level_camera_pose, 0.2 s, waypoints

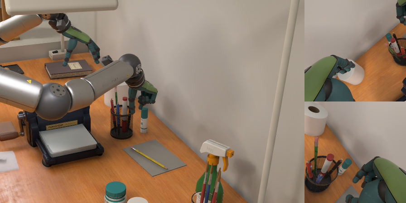R -15 765 1527, -10 99 5, 58 2 82, 16, tips 15 25 124, 15 68 125, 6 44 73, -10 40 65, -21 39 59. L -224 676 1702, 0 100 0, -93 0 -37, 96, tips 15 12 123, 21 -106 124, 4 -106 125, -13 -107 122, -28 -104 102. Camera 1665, 2 44 90, 100 -5 0
R496691632490599505558502582016t500500500i500500500m500500500r500500500l500500500 L444669675500600500407500463096t500500500i500500500m500500500r500500500l500500500

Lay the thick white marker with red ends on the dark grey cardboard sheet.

R497684640481598511551500586016t500499500m500500501r500500501l500500501
